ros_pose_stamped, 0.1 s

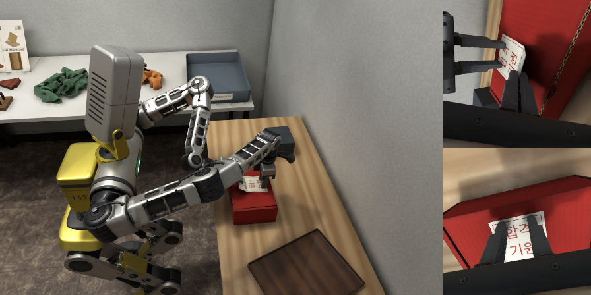R 544 31 99, 0 0 -100, 4 -100 0, 30. L 454 28 112, 82 4 -57, -57 -3 -82, 1. Base. Camera 328 -752 993, 6 74 -67, 100 -7 1
right_pose: {position: {x: 0.5444, y: 0.0315, z: 0.0986}, orientation: {x: -1.000, y: -0.021, z: 0.001, w: 0.000}}
right_gripper: {position: 0.0296}
left_pose: {position: {x: 0.4541, y: 0.0280, z: 0.1117}, orientation: {x: -0.642, y: 0.611, z: -0.318, w: 0.335}}
left_gripper: {position: 0.0009}
base: {forward: 0.0000, left: 0.0000, turn_left: 0.000}

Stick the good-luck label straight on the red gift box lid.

right_pose: {position: {x: 0.5447, y: 0.0316, z: 0.0949}, orientation: {x: -1.000, y: -0.021, z: -0.001, w: 0.001}}
left_pose: {position: {x: 0.4530, y: 0.0282, z: 0.1128}, orientation: {x: -0.642, y: 0.612, z: -0.318, w: 0.335}}
left_gripper: {position: 0.0103}
base: {forward: 0.0001, left: 0.0001, turn_left: 0.000}
